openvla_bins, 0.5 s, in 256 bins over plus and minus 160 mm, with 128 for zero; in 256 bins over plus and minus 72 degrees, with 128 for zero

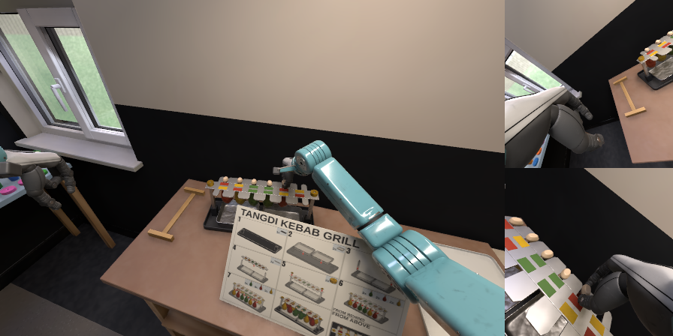R 116 55 708, -9 77 63, -3 -64 77, 5, tips 16 37 123, 16 69 125, 7 45 63. L -414 60 440, 0 81 59, 10 59 -80, 20, tips 15 -22 124, 15 -71 126, 6 -43 74. Base. Head -6 36. Camera 643, 0 -81 -59

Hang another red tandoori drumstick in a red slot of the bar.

130 129 130 128 128 128 0 128 124 129 128 132 129 128 128 128 128 128 128 128 128 128 54 128 128 128 128 128 128 128 128 128 128 128 128 128 128
